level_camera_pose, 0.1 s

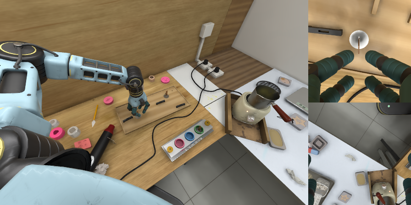R 465 155 -57, 0 100 0, -90 0 44, 112, tips 19 -66 131, 19 66 131, -19 66 131, -19 -66 131. L -77 542 376, 0 100 -1, 77 0 63, 13, tips 18 14 131, 19 -15 131, -19 -15 131, -19 15 131. Base. Head 26 51. Camera 626, 0 78 62, 100 0 0
R616539236500600500410500544112t500500500i500500500m500500500r500500500 L481636344500600499577500563013t500500500i500500500m500500500r500500500 B500500500 E500500

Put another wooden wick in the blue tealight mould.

L481641344500600500576500565013r500499500
